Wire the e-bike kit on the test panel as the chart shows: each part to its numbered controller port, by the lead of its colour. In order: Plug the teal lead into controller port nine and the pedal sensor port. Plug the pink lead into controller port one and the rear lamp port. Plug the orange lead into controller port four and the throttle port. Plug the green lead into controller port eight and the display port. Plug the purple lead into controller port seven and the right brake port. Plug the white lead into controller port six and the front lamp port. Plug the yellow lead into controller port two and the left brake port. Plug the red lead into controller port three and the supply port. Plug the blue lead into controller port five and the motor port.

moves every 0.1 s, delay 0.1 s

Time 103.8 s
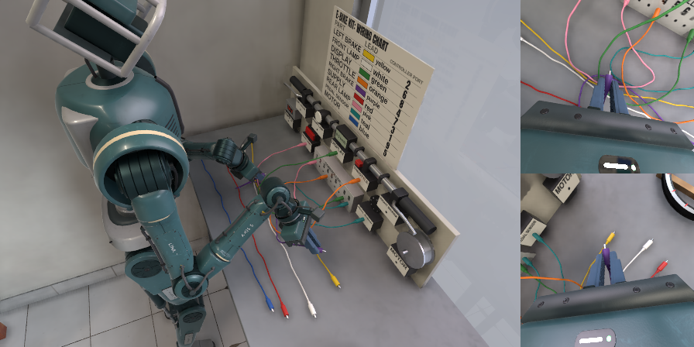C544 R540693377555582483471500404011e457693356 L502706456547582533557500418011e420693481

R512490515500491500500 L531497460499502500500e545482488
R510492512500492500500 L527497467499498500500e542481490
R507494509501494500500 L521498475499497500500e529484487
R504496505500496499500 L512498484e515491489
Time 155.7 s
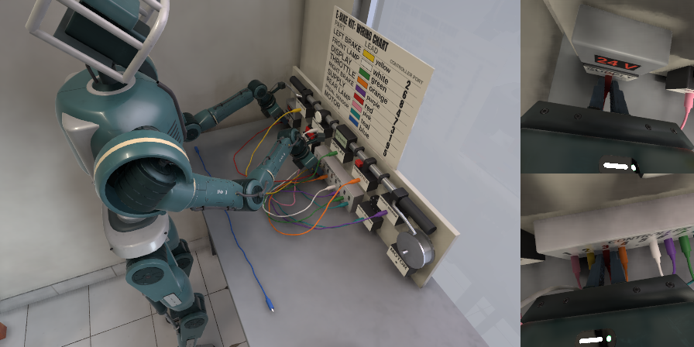C544 R556719475557581512537488408012e490669403 L526713548554582521538500407012e434684498

L500499500
R501498501500500500500
R496493499 L497495499
R488487497 L492490497
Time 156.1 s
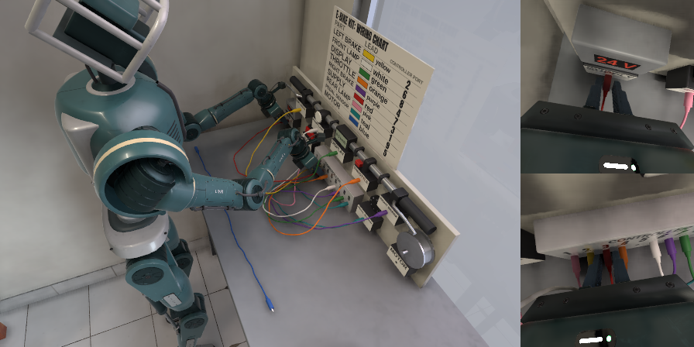C544 R555718475557581512537488408020e490668403 L525713548553582521538500407020e434684498

R478482493501501500500e498512485 L486484495
R469479488501503501500 L480482492500498500500
R460483482502506501504 L475487490500492500500
R454487477504509501500 L471495488500487500504
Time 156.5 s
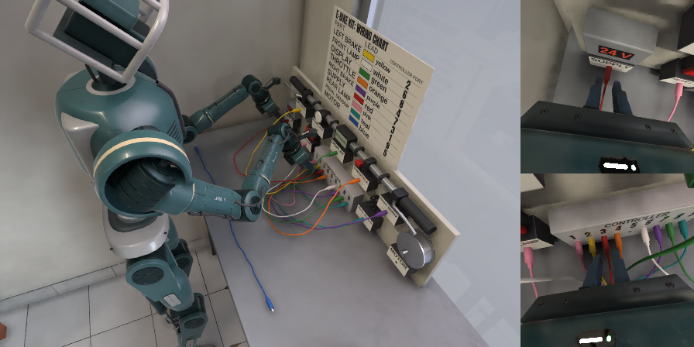C544 R547712473557581512535489407020e489673397 L520707546553582522539500408020e430686497

R453490474504510502500 L470500487500485500500
R454491472504510502500 L469501487500485500500e483512473
R457492468504509500500 L469501487500485500500
R461493462504509499500e481518471 L469501487500485500500
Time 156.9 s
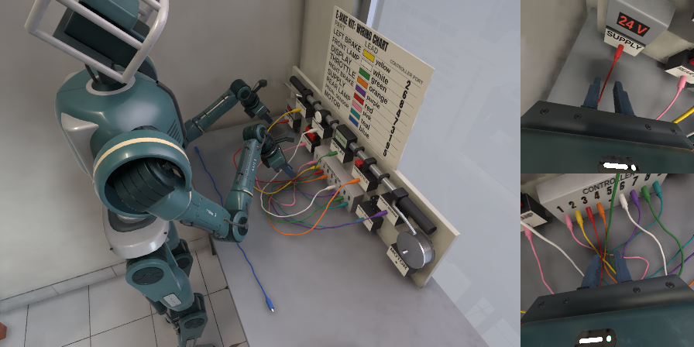C544 R526706460557582509522496402024e480683388 L506706540547582533558500419024e423691487

R470494456503508499500 L470501487500484500500
R480496451502507498500 L470502488500484501500
R490499447501507498500 L471502488500485501503
R497501444501509498500 L471503488500485500500e482503481
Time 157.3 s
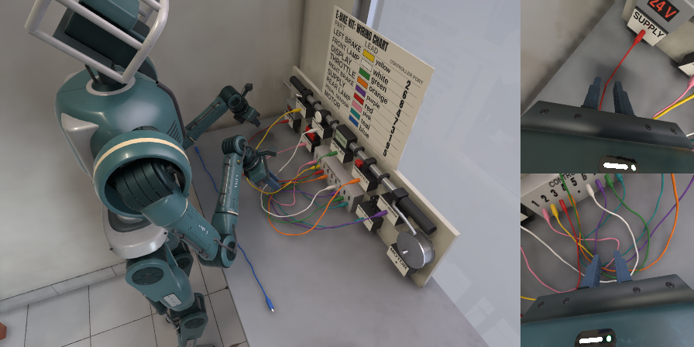C544 R514703442560580507512500401024e473690373 L493706534538582543575500434024e416694476

R504502442500511498500 L471503488500484500497e479502486
R507502443499511498500 L471503488500484501500e480501488
R508503443499513499500 L471504489500485501500e480501490
R507503443500514499500 L472504489500485500500e479501494
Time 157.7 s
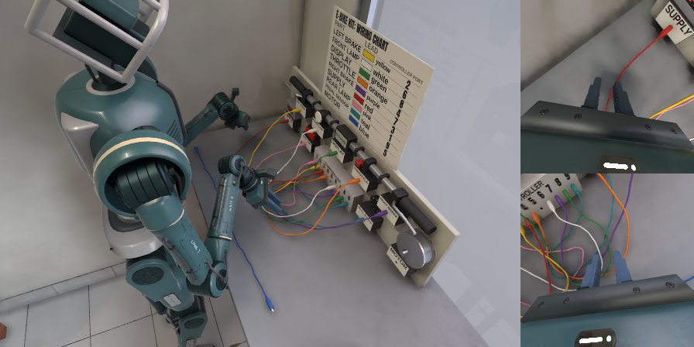C544 R516703418562578498497500400024e469691355 L480707529527582550588500453023e408695469

R507502443500515499500 L473504489500485500500e480500496
R507502443499516500500 L473505489500484500500e483499491
R506503444499517501500 L474506489500484501500e484498491
R504504445500518501500 L474506489500485501500e484498494
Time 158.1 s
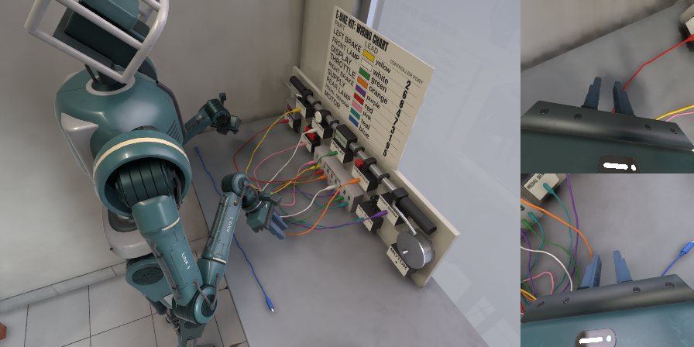C544 R519704394561578485475500403024e464688338 L469709524515582555597500474023e400695466

R500505448500519501500 L474505490500485500500e485498492
R497507453500520501500 L474506490500484500500e486498493
R494509459500520501500 L475506490500484500500e486498495
R491510465500519502500 L475507490500485500500e487497494
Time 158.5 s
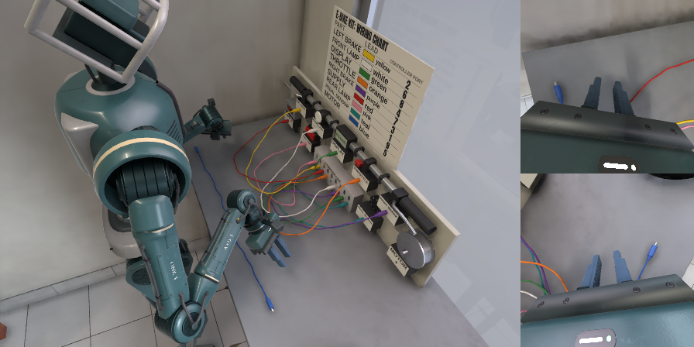C544 R519706373554579469450500413024e458684327 L458711520502582557600500496023e393694463

R487511472501518502500 L475507489500485501500e487497494
R485512478501519502500 L475507489500485501500e487497498
R484512483501519502500 L475506490500485500500e486497500
R485511487501519502500 L476506490500485500500e488497496
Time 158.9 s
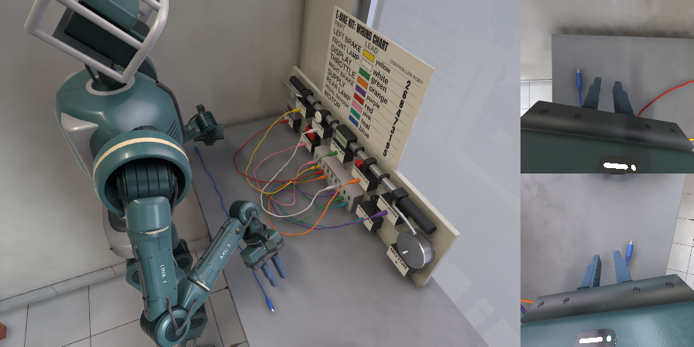C544 R514711362541581458428500430024e450684325 L448714515489582556598500518023e387693461

R486510489501518501500 L478506490500486500500e490497495
R486510489501516501500 L480506490500487500500e492497494
R489508491500513500500 L484504493500490500500e493497496
R492506494500510500500e488504510 L488503494500492500500e495498499
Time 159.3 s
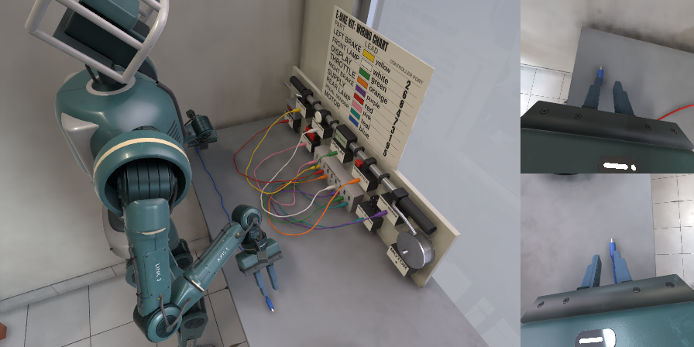C544 R508715357528582451414500450024e445687329 L439716511479582553593500537023e382691459

R496504496e491504509 L493502497
R498502499500502500500e496502504
hold
hold
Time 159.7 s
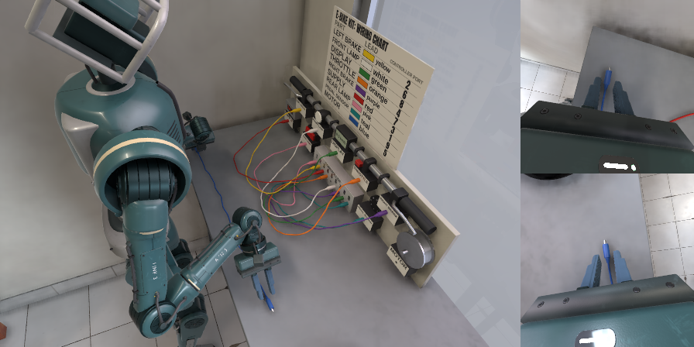C544 R506717355525582449410500456024e441688332 L436717510476582552591500542023e381691459

R503503495500501500500 L499504506e502499496
R506507491 L497509510e500499496
R505512491500502500500 L497513509499501500500
R503514495 L498515505
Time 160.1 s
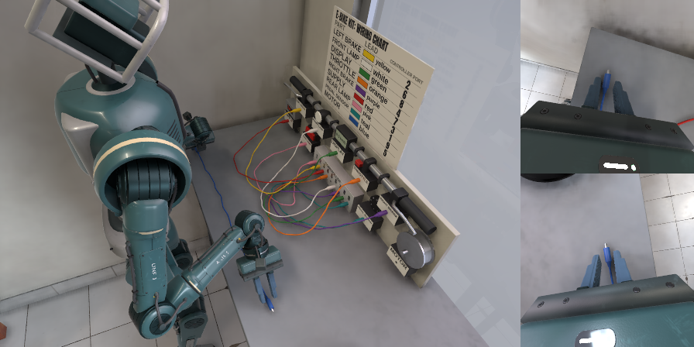C544 R507718354524582448410500457024e441687331 L436719512476582552591500542023e381691458

R501513498 L498513503
R500509499 L499510501
R500505500
L500503500
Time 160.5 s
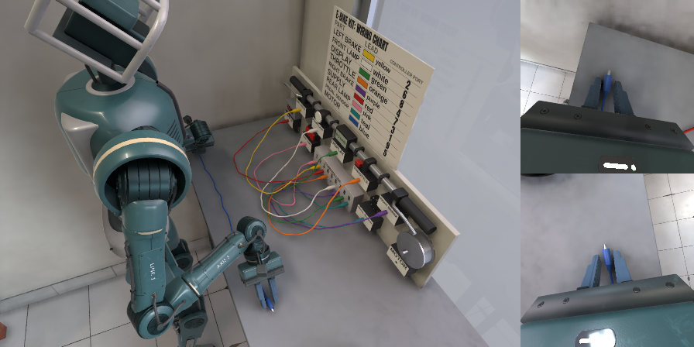C544 R508723352524582448409500458024e440687331 L435724514476582552591500541023e379690458

L500503500500500501500
hold
hold
R500502500500500502500 L500502500
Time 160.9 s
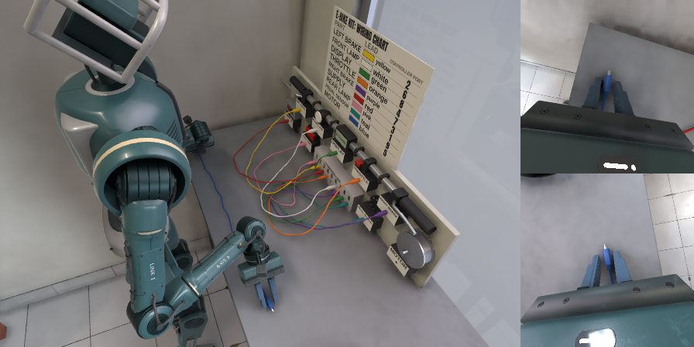C544 R508723352524582448409501459023e440687331 L435724514476582553591500541023e379690458

R499501499499500502477 L501501500499499500477
hold
hold
hold
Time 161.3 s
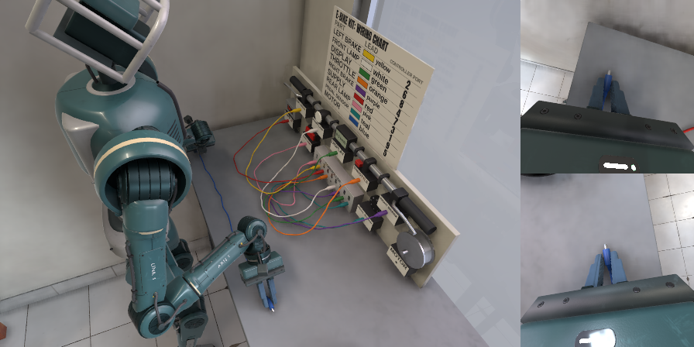C544 R508723352524582447409499458014e441688331 L435724514476582552591500542013e380691458

R499501499500499501500 L498500499
R500498500500497501500 L501494499499503501500
R501495501500495500500 L505486498499507500500e500499499
R502490503500492500500 L511479495500511500500e500500499
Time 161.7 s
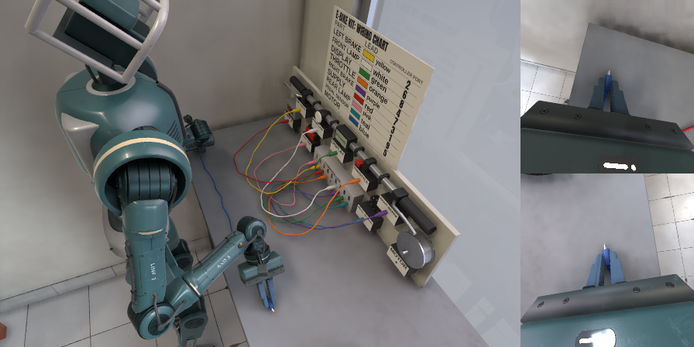C544 R508722352524582448410499456012e441687331 L436722514477582552592501540012e380690458

R504487504501490500500 L516478492501515500500
R506485504500487500500 L524481488501517500500
R509485503500486499500 L532486485501518500500e510505515
R516485500499485499500 L544492489500516500500e525509519
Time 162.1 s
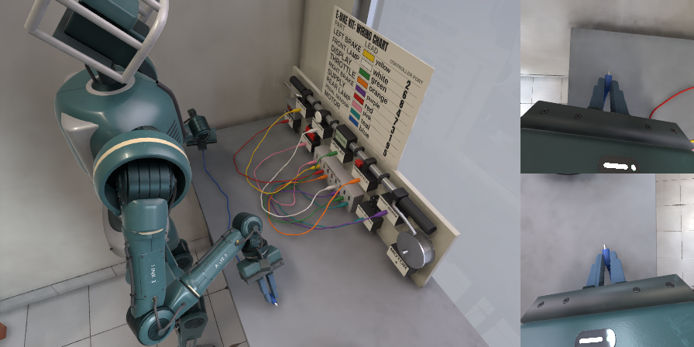C544 R510717354533582453418499442012e442685327 L444714510489582556598500519012e380691459

R524486497499485499500 L553495495500514500500e538511521
R532488495501485500500 L555495492500514500500e539508525
R537490493502485501500 L552495485500516500500e534505521
R536491492501485501500 L547495476500518500500e529502516
